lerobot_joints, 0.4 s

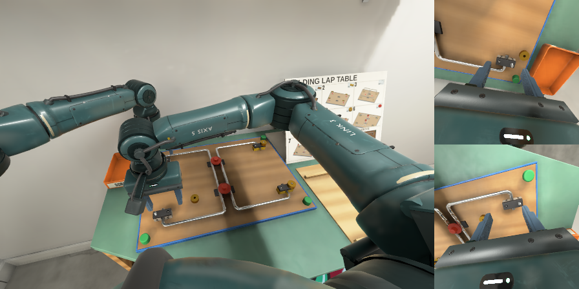R joints 89 11 -93 103 -91 87 -82, 364 27 74, -1 -1 -100, 10 100 -1, 64. L joints 93 7 -100 60 97 -83 46, 559 25 76, 0 -1 -100, 10 99 -1, 64. Torso joints 333. Base. Head -19 41. Camera 109 -27 469, 71 -24 -66, -32 -95 0
{"right_j1.pos": 88.7, "right_j2.pos": 11.4, "right_j3.pos": -93.3, "right_j4.pos": 103.4, "right_j5.pos": -91.4, "right_j6.pos": 87.4, "right_j7.pos": -82.3, "right_grip.pos": 58, "left_j1.pos": 92.6, "left_j2.pos": 7.4, "left_j3.pos": -100.0, "left_j4.pos": 59.9, "left_j5.pos": 97.5, "left_j6.pos": -82.7, "left_j7.pos": 45.9, "left_grip.pos": 59, "t1.pos": 332.8, "forward.pos": 0.0, "left.pos": 0.0, "turn_left.pos": 0.0, "pan.pos": -18.9, "tilt.pos": 41.3}

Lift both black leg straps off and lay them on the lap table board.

{"right_j1.pos": 88.8, "right_j2.pos": 8.5, "right_j3.pos": -92.9, "right_j4.pos": 101.5, "right_j5.pos": -91.0, "right_j6.pos": 87.6, "right_j7.pos": -81.3, "right_grip.pos": 58, "left_j1.pos": 92.6, "left_j2.pos": 6.7, "left_j3.pos": -99.8, "left_j4.pos": 59.0, "left_j5.pos": 97.5, "left_j6.pos": -82.9, "left_j7.pos": 45.6, "left_grip.pos": 59, "t1.pos": 332.8, "forward.pos": 0.0, "left.pos": 0.0, "turn_left.pos": 0.0, "pan.pos": -18.9, "tilt.pos": 41.3}
